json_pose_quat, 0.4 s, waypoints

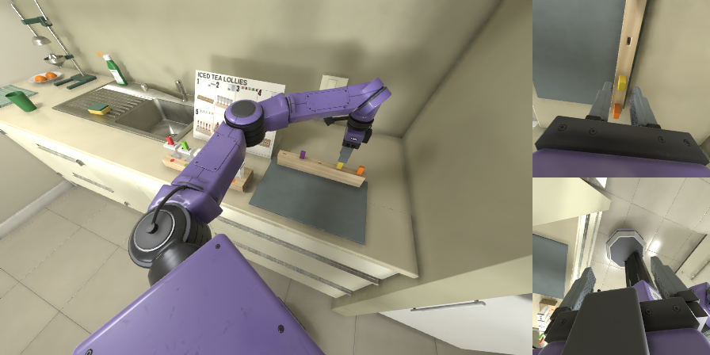R 328 -233 319, 0 0 -100, -57 -82 0, 94. L 623 201 131, 0 0 -100, 92 39 0, 32. Head 46 50. Camera 103 56 562, 44 47 -77, 72 -69 0
{"right": {"position": [0.328, -0.233, 0.319], "rotation": [0.002, -0.954, 0.300, 0.001], "gripper": 0.094}, "left": {"position": [0.623, 0.201, 0.131], "rotation": [0.002, 0.550, 0.835, -0.001], "gripper": 0.032}, "head": [0.809, 0.872]}

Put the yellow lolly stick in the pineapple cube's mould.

{"right": {"position": [0.327, -0.233, 0.319]}, "left": {"position": [0.624, 0.202, 0.091], "rotation": [0.002, 0.543, 0.840, -0.001]}}
